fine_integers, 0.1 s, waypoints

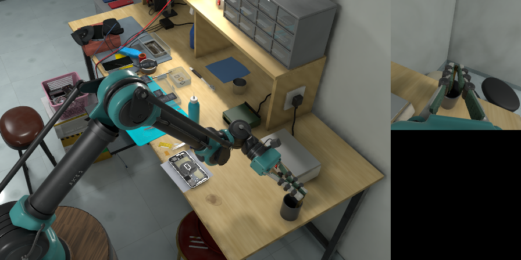R 888 341 126, 84 -48 -26, -50 -87 0, 10. Camera 764 -401 1107, -18 67 -72, 97 25 0
88838,34109,12601,21928,-5859,16773,1012

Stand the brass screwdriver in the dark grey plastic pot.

88873,34192,12676,21932,-5869,16780,1904
